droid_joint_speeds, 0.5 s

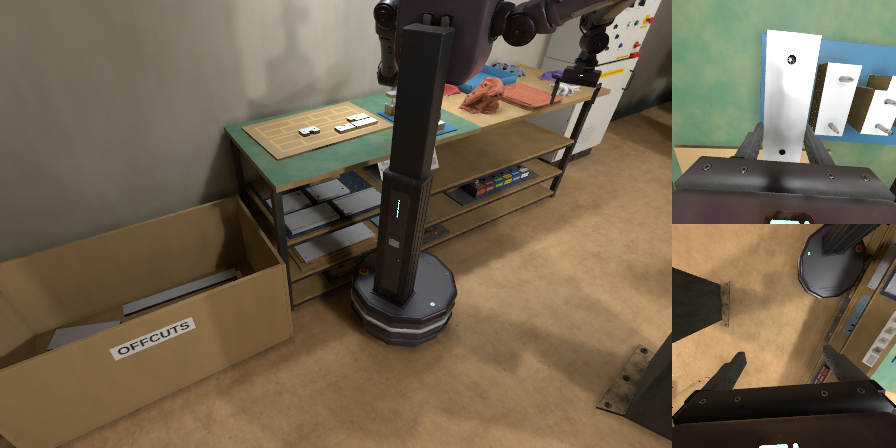R joints 15 119 -31 131 -61 13 123, 302 -413 1137, 0 0 -100, 0 100 0, 110. L joints 24 10 10 72 35 -98 108, 539 395 963, -1 0 -100, -42 -91 0, 54. Torso joints 911. Base. Camera -1300 -498 1635, 65 46 -61, 57 -82 0

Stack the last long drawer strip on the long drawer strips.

[-0.01, 0.00, 0.01, 0.00, 0.00, 0.00, 0.00, 0.00, 0.02, -0.02, 0.01, -0.06, -0.01, 0.05, 0.00, 0.60, 0.000, 0.000, 0.000, 0.000]
